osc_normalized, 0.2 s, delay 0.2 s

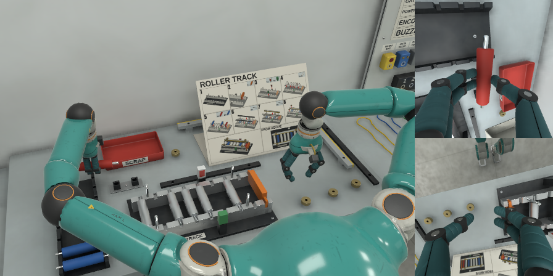R 358 -155 172, 0 1 -100, 17 98 1, 35, tips 0 -26 145, 12 26 146, -12 26 146. L 645 401 118, 27 -3 -96, 95 -16 27, 22, tips 0 20 145, 12 -19 146, -12 -19 146. Base. Camera -404 377 1003, 75 -25 -62, -31 -95 0

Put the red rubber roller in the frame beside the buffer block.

[0.000, 0.000, 0.000, 0.000, 0.000, 0.000, 0.44, 0.000, 0.000, 0.000, 0.000, 0.000, 0.000, 0.000, 0.000, 0.000, -0.141, -0.311, 0.075, 0.008, -0.007, -0.238, 0.89, 0.000, 0.000, 0.000, 0.000, 0.000, 0.000, 0.000, 0.000, 0.000, 0.000, 0.000, 0.000]
